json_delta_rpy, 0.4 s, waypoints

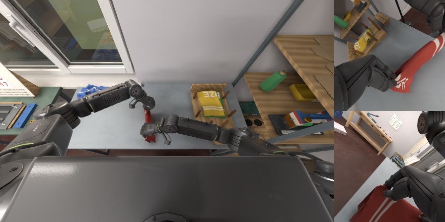R 291 118 142, -1 27 -96, 0 96 27, 1, tips 12 28 105, 21 41 105, 7 43 106, -8 36 47, -18 35 43. L 458 119 139, 1 26 -97, 0 97 26, 0, tips 14 -25 105, 21 -37 104, 6 -38 106, -8 -36 47, -18 -35 43. Base. Head 0 62. Camera 118 1 760, 47 0 -88, 0 -100 0

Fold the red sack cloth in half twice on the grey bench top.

{"right": {"position": {"x": -2.3, "y": 78.8, "z": 21.7}, "rotation": {"roll": 16.7, "pitch": -0.3, "yaw": -0.2}, "grip": 0.00, "thumb": {"thumb_x": 2.9, "thumb_y": 20.4, "thumb_z": -7.8}, "index": {"index_x": -3.3, "index_y": -8.6, "index_z": -3.7}, "middle": {"middle_x": -2.8, "middle_y": -10.3, "middle_z": -5.7}, "ring": {"ring_x": -0.1, "ring_y": -0.2, "ring_z": 0.0}, "little": {"little_x": 0.4, "little_y": -0.4, "little_z": 0.3}}, "left": {"position": {"x": -1.6, "y": 79.6, "z": 21.9}, "rotation": {"roll": 16.9, "pitch": 0.4, "yaw": 0.5}, "thumb": {"thumb_x": 0.3, "thumb_y": -20.3, "thumb_z": -7.1}, "index": {"index_x": -3.5, "index_y": 6.2, "index_z": -2.8}, "middle": {"middle_x": -2.1, "middle_y": 9.2, "middle_z": -5.5}, "ring": {"ring_x": -0.4, "ring_y": 0.5, "ring_z": 0.5}, "little": {"little_x": 0.5, "little_y": 0.7, "little_z": 0.8}}, "base": {"forward": 0.0, "left": -0.1, "turn_left": 0.0}}
